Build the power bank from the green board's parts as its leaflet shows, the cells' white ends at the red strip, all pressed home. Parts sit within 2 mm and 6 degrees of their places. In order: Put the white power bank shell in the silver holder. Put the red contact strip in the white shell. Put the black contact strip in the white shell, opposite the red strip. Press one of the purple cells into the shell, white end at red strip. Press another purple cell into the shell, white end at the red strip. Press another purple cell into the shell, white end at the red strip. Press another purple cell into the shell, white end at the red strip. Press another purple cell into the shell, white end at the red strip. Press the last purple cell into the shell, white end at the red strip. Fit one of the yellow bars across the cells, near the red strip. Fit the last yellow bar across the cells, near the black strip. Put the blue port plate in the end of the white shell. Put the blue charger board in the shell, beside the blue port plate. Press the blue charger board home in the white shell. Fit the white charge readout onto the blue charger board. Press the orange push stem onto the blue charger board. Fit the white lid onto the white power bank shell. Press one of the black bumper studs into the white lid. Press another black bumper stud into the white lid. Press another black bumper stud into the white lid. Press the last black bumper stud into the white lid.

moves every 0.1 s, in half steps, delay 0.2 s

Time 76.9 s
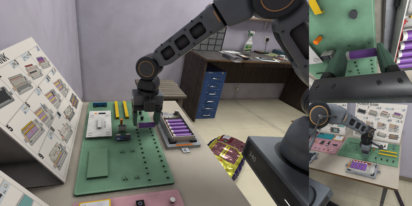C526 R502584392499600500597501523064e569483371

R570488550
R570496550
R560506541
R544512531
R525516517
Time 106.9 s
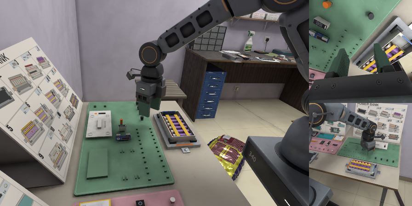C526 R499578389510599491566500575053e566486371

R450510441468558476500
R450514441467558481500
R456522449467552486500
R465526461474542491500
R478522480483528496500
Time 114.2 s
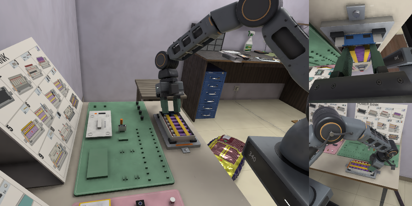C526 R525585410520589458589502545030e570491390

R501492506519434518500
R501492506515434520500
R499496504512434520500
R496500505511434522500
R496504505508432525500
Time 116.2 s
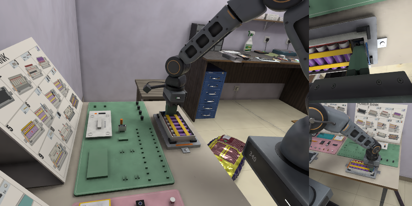C526 R524590413499600501478499597000e576481381

hold
R500502497
R500486497
R495460493498512496500
R486444489499526492536
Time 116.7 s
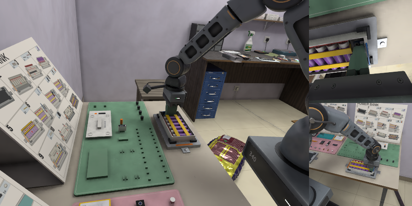C526 R524590412499600501478499597000e577481380

R464454478501538486500
R447472467501550480500
R442486460498560477500
R439492458495566478500
R437496457491568477500
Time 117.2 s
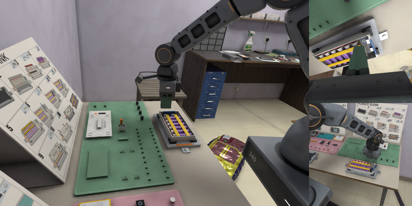C526 R515579406512599499512500599002e571483376

R437498457488566477500
R437500457485566480500
R436502455484568482500
R434506454481568485500
R434510454480566489500
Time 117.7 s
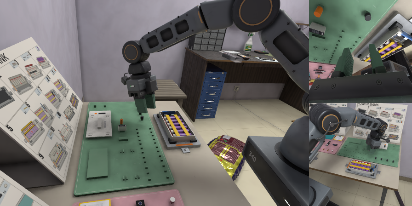C526 R498578394525594476570500572036e556499378

R442516463481558492500
R455520473484546495500
R474520484490530497500
R491514495494516501500
hold
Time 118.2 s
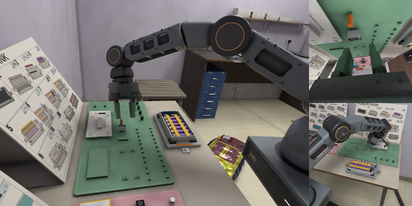C526 R482582384514585450597499525036e550511381

R499502502
hold
hold
hold
R501506498
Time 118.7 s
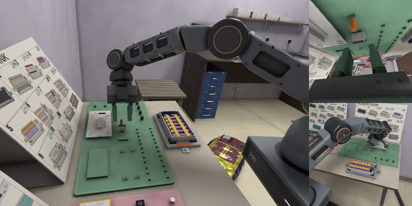C526 R482583384512585448597500523036e550512381

R501512498
R500518500
R502520501
R502514501
R500508500
hold
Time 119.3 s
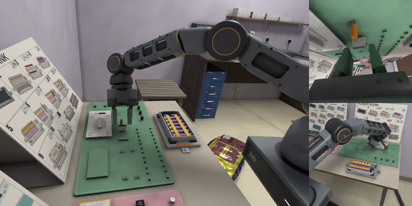C526 R482587384512585448597500523036e549513381

hold
R500500500500500500464
hold
hold
hold
hold
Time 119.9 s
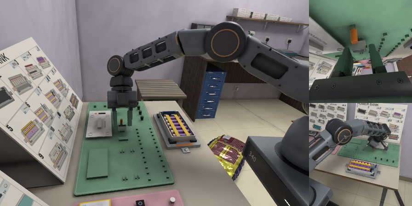C526 R482588384512585448597500523032e549514381

hold
hold
hold
R500486500
R503472503
R521462512
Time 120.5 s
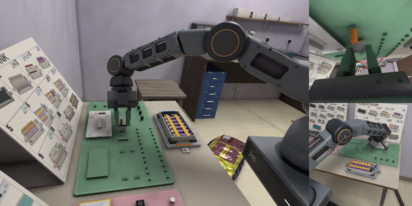C526 R482586384512585448597500523025e550513381

R541458523
R559464535
R570474544
R574484545
R577490545
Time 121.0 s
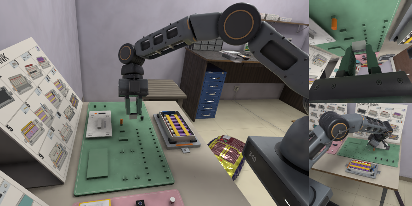C526 R494577391511585448597501522025e558500384

R579496546
R577500547
R576504546
R573510544
R562516538
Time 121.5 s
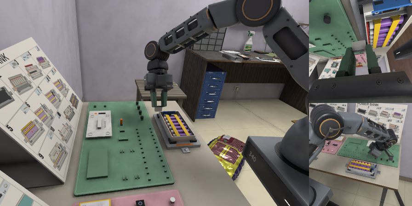C526 R518576405512585448597500523025e570490388

R545520527
R524520515
R506516505
hold
hold
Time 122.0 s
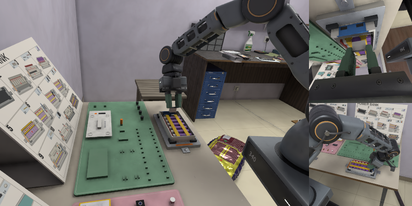C526 R526581410512585448597500523025e573490392

R500500500
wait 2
R500506500500500503500
R500514500
R500522500
R500528500
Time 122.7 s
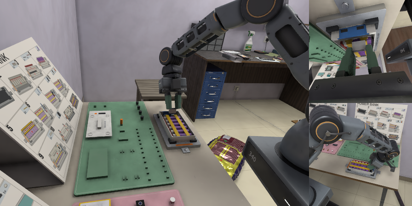C526 R526582410511585448597501523025e573490392

R500522500
R500512500
R500510500
R500512500
R500512500500500500500
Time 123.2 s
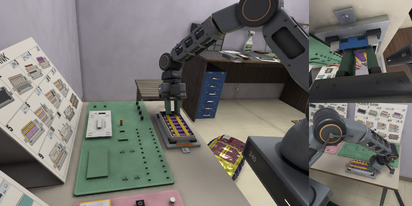C526 R526587410511585448597501523025e571492393

hold
hold
R500506500
R500500500500500500510
R500500500500500500507
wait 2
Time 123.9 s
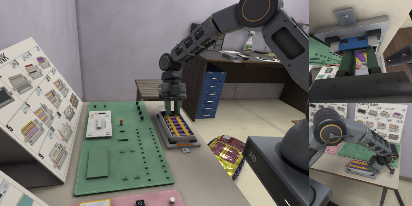C526 R526587410511585448597501523025e571492394

hold
hold
R500496500
R500486500
R494474498502500501487
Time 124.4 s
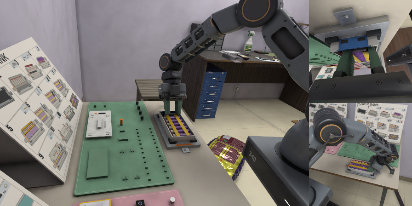C526 R526587410511585448597501523032e572492393

R473470489504500501500
R450470480510500500500
R433478474513500503500
R427486469515500504500
R424494469515500504500
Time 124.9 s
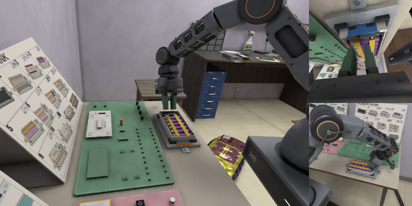C526 R516579406510588454597501523019e570490388

R422496470515500504500
R424500469514500501500
R424504469514500501500
R424508469515500504500
R426512471515502504500
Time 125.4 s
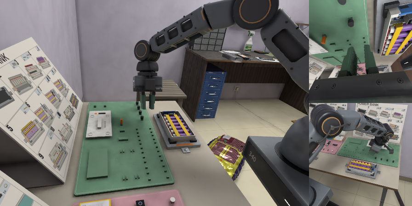C526 R497579398508593465597500523019e560496382

R438518475515500504500
R453522482515500504500
R474520491510500503500
R491514498
R499508502502500501500
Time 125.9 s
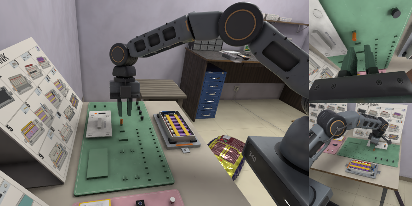C526 R480583391505598479597500523019e552504377

hold
hold
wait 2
R500504500
R502510501
R503514500
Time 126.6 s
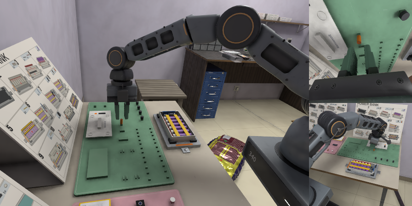C526 R480585392505598480597500523019e552505377

R501514498
R500512500
R500508500
R500504500
hold
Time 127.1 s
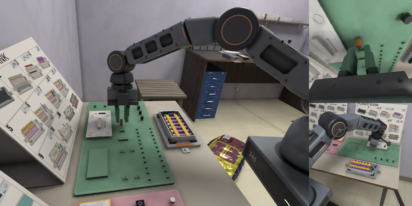C526 R480588392505598480597500523019e552506377

R500500500500500500481
hold
hold
hold
hold
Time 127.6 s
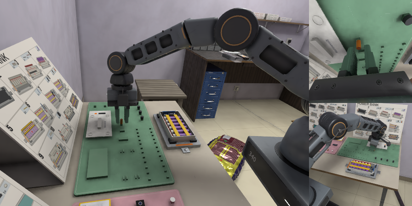C526 R480588392505598480597500523011e552506377

hold
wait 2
R500486500
R503472503
R521462509
R544460515
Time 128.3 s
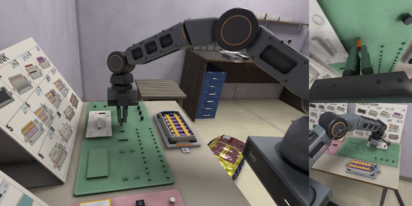C526 R480586392505598480597500523007e552504377

R566466523
R581476530
R589486534
R590492535
R589500534
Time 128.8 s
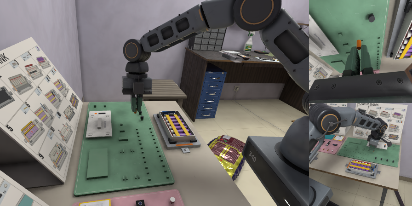C526 R497577398504598480597501523007e565489378

R586506531
R572514525
R552518519
R525518510
R507514503500500500500
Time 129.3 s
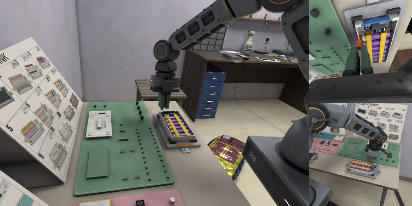C526 R519579406504598480597501523007e576481381

hold
R500502500
hold
hold
hold
R500506500
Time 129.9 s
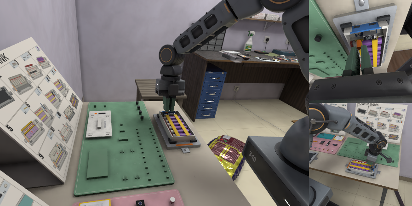C526 R521582407504598480597500523007e576482381

R500512500
R500518500
R500518500
R500514500
R500510500500500500510
R500504500500500500507
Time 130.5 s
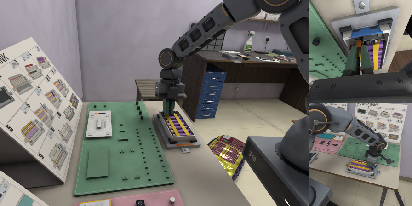C526 R521586407504598480597500523007e574483382

hold
hold
hold
hold
R500498497
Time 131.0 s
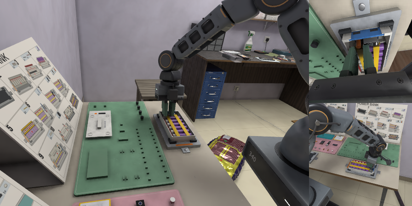C526 R521586407504598480597500523014e574484382

R501494496500500500486
R501496496
hold
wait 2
R500502500
R500504500
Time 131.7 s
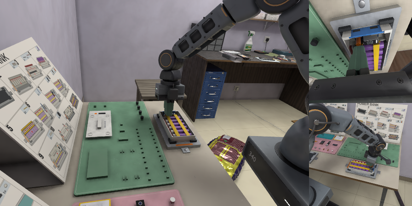C526 R521586406504598480597500523000e574483382

R500504500
R500506500
R500508500
R500508500
hold
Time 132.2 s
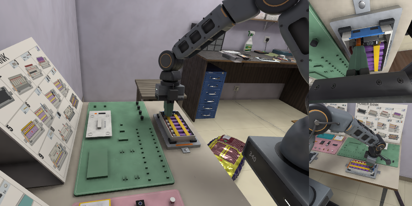C526 R521586406504598480597501523000e574483382

R501508498
hold
hold
hold
R498494499
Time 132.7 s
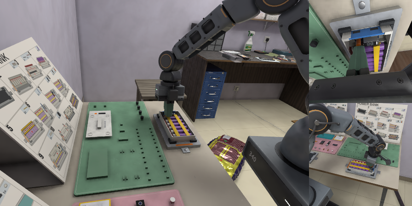C526 R521587406504598480597501523000e574483382

R493482497500500500524
R468474489502500501500
R444474480504500501500
R428482478507500501500
R421488474507500501500
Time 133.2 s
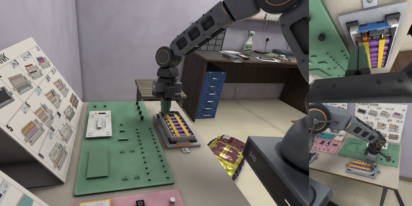C526 R514582404504598482597501523009e572483380

R417492472506500502500
R417496472507500503500
R416498473509500502500
R416502473509500502500
R417506472507500503500
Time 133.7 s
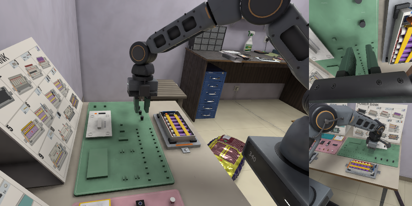C526 R489580395503599490597500523024e561492376

R417508472507500503500
R416512473507500503500
R421516474506500502500
R435522478506500502500
R453526485509500502500
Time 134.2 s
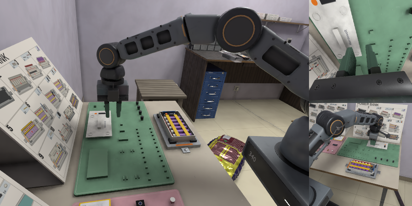C526 R469582388501600496597500523024e548511372

R475522493506500502500
R491516498
hold
R500502503
hold
